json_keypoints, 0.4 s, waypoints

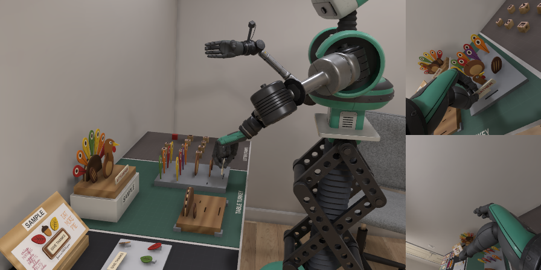R 471 -200 458, 16 99 -1, 99 -16 -5, 96, tips 15 -12 123, 21 106 124, 4 106 125, -13 107 122, -28 104 102. L 378 135 74, 8 18 -98, -99 -5 -9, 0, tips 15 -41 123, 22 -53 125, 5 -53 125, -10 -41 56, -22 -41 51. Base. Camera 202 1407 589, 19 -93 -30, -98 -21 5
{"right": {"points": [451.7, -318.8, 459.2, 413.5, -191.1, 460.6, 527.9, -209.5, 455.0], "thumb": [14.9, -12.0, 123.1], "index": [21.1, 105.7, 124.2], "middle": [3.9, 106.3, 125.3], "ring": [-12.5, 106.7, 121.6], "little": [-28.1, 104.4, 102.2]}, "left": {"points": [367.7, 113.8, 192.0, 367.7, 134.9, 73.4, 387.6, 135.9, 75.3], "thumb": [15.2, -40.6, 123.4], "index": [22.4, -53.2, 125.2], "middle": [5.0, -53.2, 124.6], "ring": [-10.3, -41.4, 56.2], "little": [-21.7, -41.3, 51.0]}, "base": [0.0, 0.0, 0.000]}

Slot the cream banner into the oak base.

{"right": {"points": [451.6, -318.4, 459.1, 413.5, -190.7, 460.4, 527.9, -209.1, 454.8]}, "left": {"points": [384.1, 199.2, 191.5, 383.8, 220.5, 73.0, 403.7, 221.4, 74.8], "thumb": [17.6, -59.5, 115.4], "index": [20.4, -41.4, 120.2], "middle": [5.0, -44.6, 120.2], "ring": [-10.2, -43.4, 55.3], "little": [-21.0, -40.6, 51.4]}, "base": [-0.1, 0.0, 0.000]}
